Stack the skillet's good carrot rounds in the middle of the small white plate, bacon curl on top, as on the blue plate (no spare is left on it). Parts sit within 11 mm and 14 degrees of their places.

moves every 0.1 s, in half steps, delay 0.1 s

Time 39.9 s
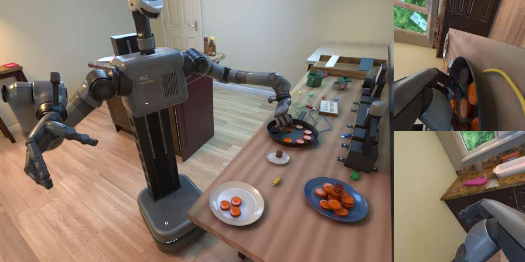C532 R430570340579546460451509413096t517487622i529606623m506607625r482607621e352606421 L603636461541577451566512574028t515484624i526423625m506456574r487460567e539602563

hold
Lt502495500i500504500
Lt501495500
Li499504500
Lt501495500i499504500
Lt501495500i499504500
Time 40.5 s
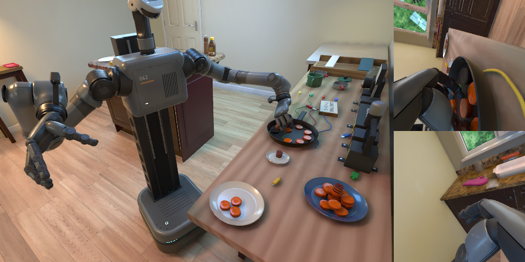C532 R431570340579546460451509413096t517487622i529606623m506607625r482607621e352606421 L604636461542577451566512574024t516481624i526426625m506456574r487460567e539602563

Lt501495500i499504500
Lt501495500i500505500
Lt501495500
Lt501499500i500501500
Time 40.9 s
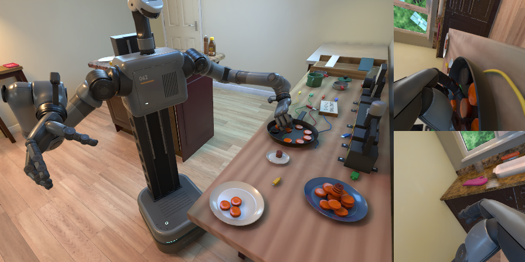C532 R430570340579546460451509413096t517487622i529606623m506607625r482607621e352606421 L603636461541577451566512574018t516477624i526429625m506456574r487460567e539602563

Lt501496499i500505499m500500499r500500499
Lt501494498i500507498m500500497r500500497
hold
Lt500493499i499508499m500500497r500500497
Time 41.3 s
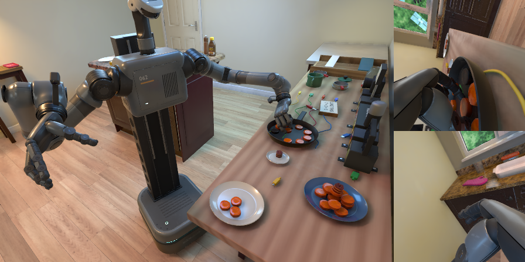C532 R430570340579546460451509413096t517487622i529606623m506607625r482607621e352606421 L603636461541577451566512574016t517475623i526429625m506456573r487460565e539602563

Li499508499m500500497r500500497
Lt501494499m500500497r500500497
Lm500500497r500500497
hold
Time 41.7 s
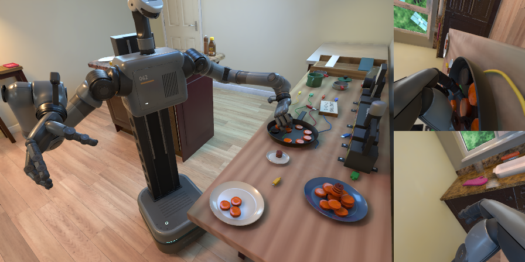C532 R430570340579546460451509413096t517487622i529606623m506607625r482607621e352606421 L603636461541577451566512574016t516475624i526430625m506456569r487460561e539602563

L501496502m500500497r500499498
L501486502
L497466495t502494499i500506498e507482505
L489444485t502496500i500504499r500499500e512476505
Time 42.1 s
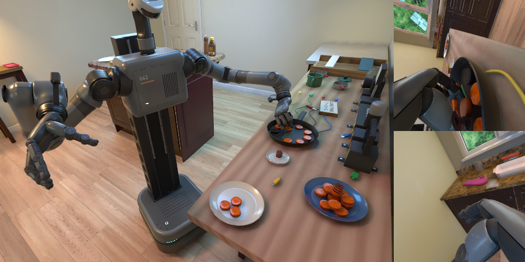C532 R431570340579546460451509413096t517487622i529606623m506607625r482607621e352606421 L603634461541577451566512574016t516475623i526430625m506456566r487459559e539602563

L473438469500502500500m500500501r500500501e514478501
L451446447500504500500m500500502e519480496
L437460430500504500500t501495499e522482490
L433476423499504498500e525486483
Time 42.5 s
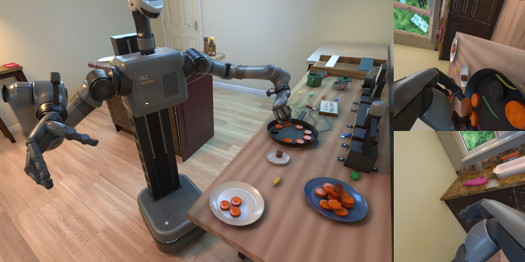C532 R431570340579546460451509413096t517487622i529606623m506607625r482607621e352606421 L596622452540577450568512573016t517476624i526430625m506456567r487459560e542597563

L430488423499506498500e529486479
L429494421498506501500e532486472
L429498421498506501500t500495499i499505499m500500501r500500501
L427500422t500494499i499506499
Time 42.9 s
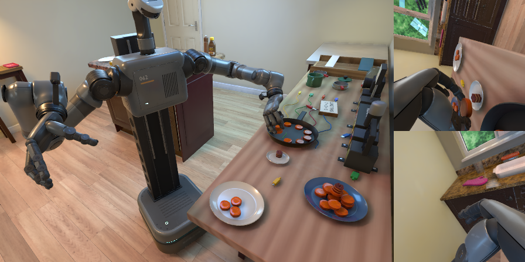C532 R431569340579546460451509413096t517487622i529606623m506607625r482607621e352606420 L580620435538577449570512570016t517476624i526430625m506456568r487459560e549593559

L427500422500506500500t501493499m500500499r500499500
L427500422i499507499m500500498r500499499
L427500422497506499500r500499498
L427500422497506499500m500500498
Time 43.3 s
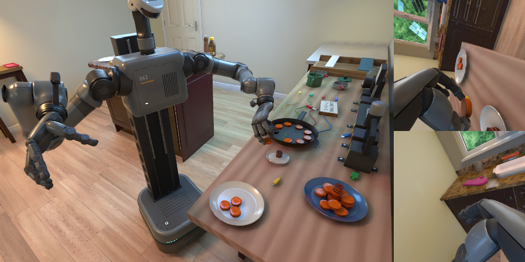C532 R431570340579546460451509413096t517487622i529606623m506607625r482607621e352606421 L564620418537577448573511568016t516475624i526430625m506456567r487458560e557593547

L429500421498506501500e510550413
L426500420498506501500e504550407
L425500421500506500500e499544406
L427500422500506500500e493538405
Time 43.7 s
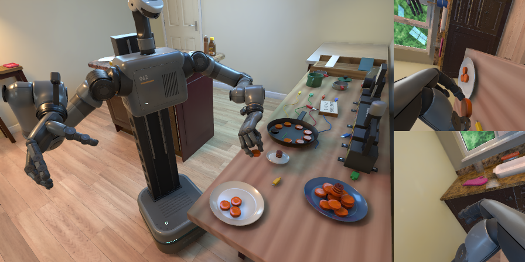C532 R431570340579546460451509413096t517487622i529606623m506607625r482607621e352606421 L549620400534577446576512564016t516475624i526430625m506456565r487458559e560602529

L427502422498506501500e487534406
L427504422498506501500e481530407
L428510424500506500500
L430518427
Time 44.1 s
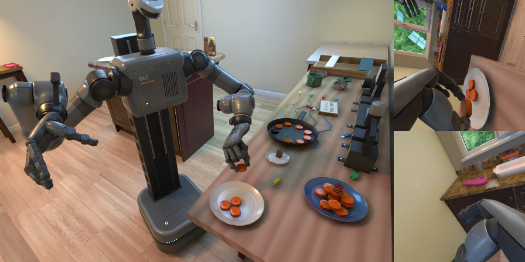C532 R431570340579546460451509413096t517487622i529606623m506607625r482607621e352606420 L533621383532577444578512561016t516475624i526430625m506456565r487458559e558610508

L438528436500504500500
L453536451
L471538470498502501500
L488532486
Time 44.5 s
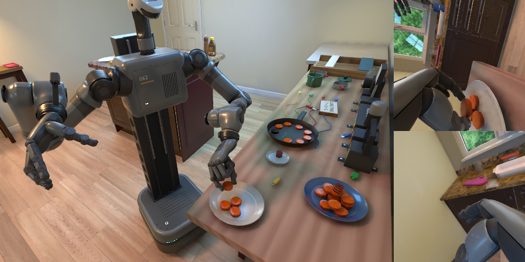C532 R430570340579546460451509413096t517487622i529606623m506607625r482607621e352606420 L521627370531577444580511559016t516475624i526430625m506456565r487458559e552614492

L496520498t502494499i500506499r500500499
Lt502496499i500504499m500500501r500501500
L501502502m500500502r500501501
Lt501496499r500501502
